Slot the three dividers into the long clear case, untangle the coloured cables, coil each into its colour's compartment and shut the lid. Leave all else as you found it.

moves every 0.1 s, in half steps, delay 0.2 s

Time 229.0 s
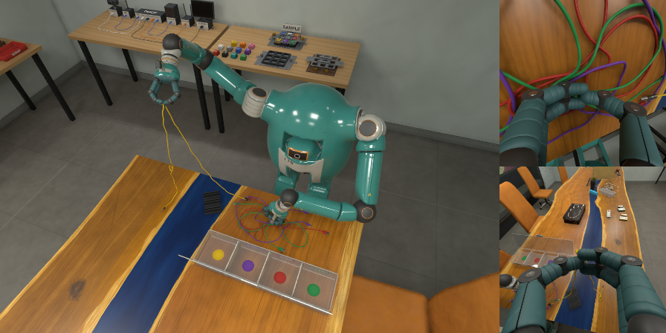C548 R416662473489547412401503514000t500493630i512501631m488502631e438684577 L510812447471594517420466550000t500506628i512499629m488498630e600766425

R531418460472480500500
R533420460472480500500
R536422457472482503500
R539428454473482502500
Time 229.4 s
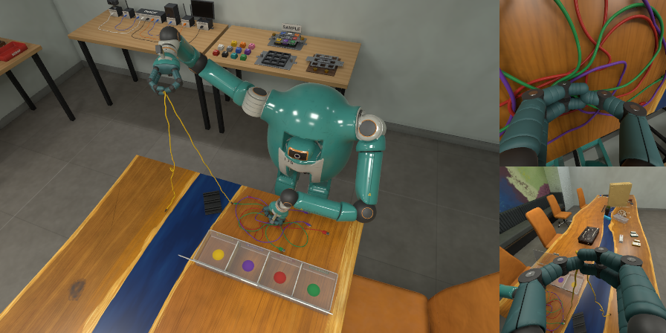C548 R423643464502528404400503499000t500493630i512501631m488502631e432683568 L510812447471594517420466550000t500506628i512499629m488498630e600766425

R542436451477484500500
R544446448482486499500
R547454446486488497500
R550460443489490497500
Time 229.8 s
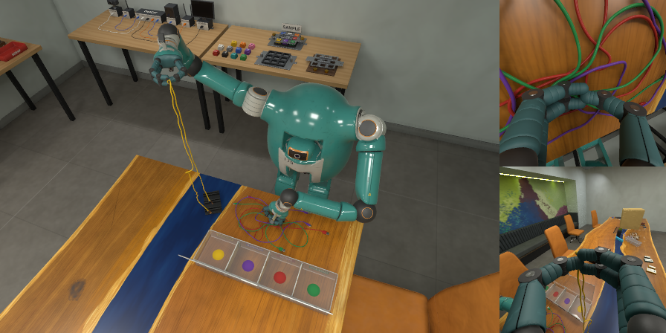C548 R433628453513511402401500487000t500493630i512501631m488502631e427679557 L510812447471594517420466550000t500506628i512499629m488498630e600766425

R551466441489490497500
R551468441487490496500
R553468443489490497500
R553466443489490497500
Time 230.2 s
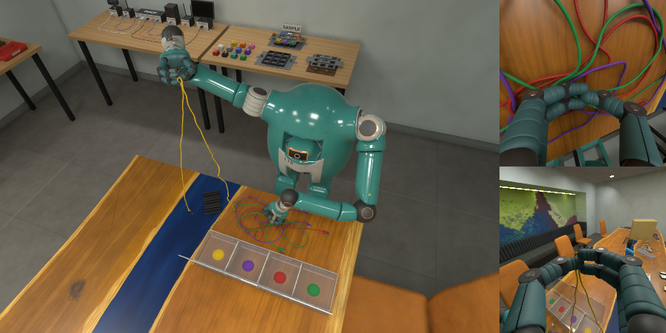C548 R444620440521503402402501479000t500493630i512501631m488502631e424676544 L510812447471594517420466550000t500506628i512499629m488498630e600766425

R553468443489490497500e501480439
R550470446489490497500
R538476458491492497500
R524484473493496499500
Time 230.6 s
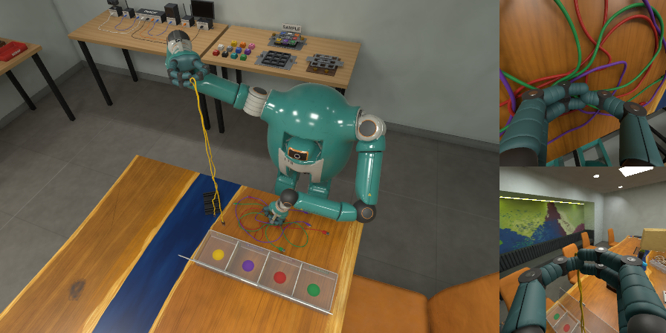C548 R456613427529495404404500471000t500493630i512501631m488502631e423672529 L510812447471594517420466550000t500506628i512499629m488498630e600766425

R513492487496498499500
hold
hold
R497502500
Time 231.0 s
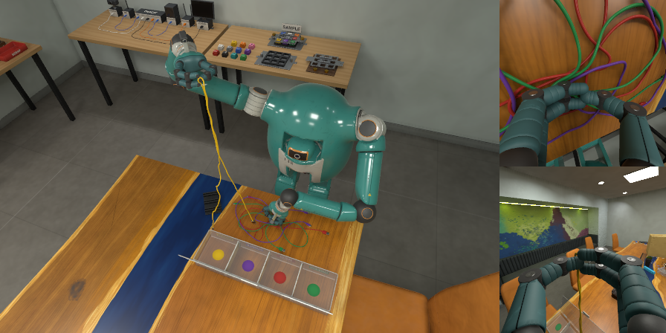C548 R460610424531491405405500469000t500493630i512501631m488502631e424671525 L510812447471594517420466550000t500506628i512499629m488498630e600766425

hold
hold
hold
R497502500
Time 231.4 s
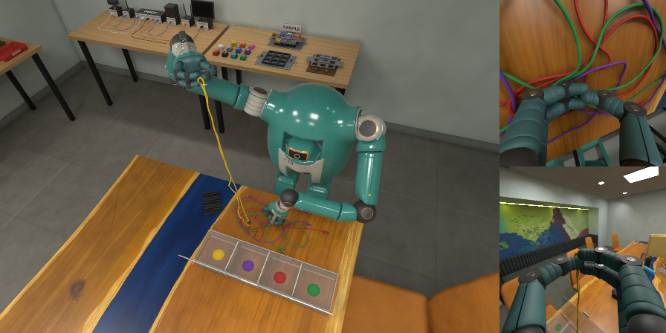C548 R460610424531491405405500469000t500493630i512501631m488502631e424671525 L510812447471594517420466550000t500506628i512499629m488498630e600766425

hold
hold
R499500499
hold
